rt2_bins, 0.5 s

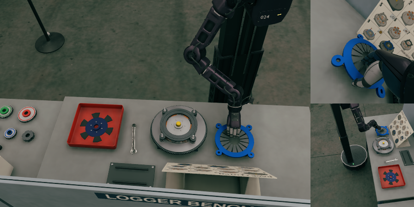R 388 -176 887, -4 9 -100, 96 -28 -6, 56, tips 13 7 105, 16 78 106, 4 73 105, -10 79 102, -23 74 92. Base. Camera 1072 -592 2170, -58 3 -81, 16 98 -7

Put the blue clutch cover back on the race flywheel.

0 128 128 139 127 127 128 124 128 128 128 128 128 128 128 128 128 128 128 128 128 128 128 128 128 128
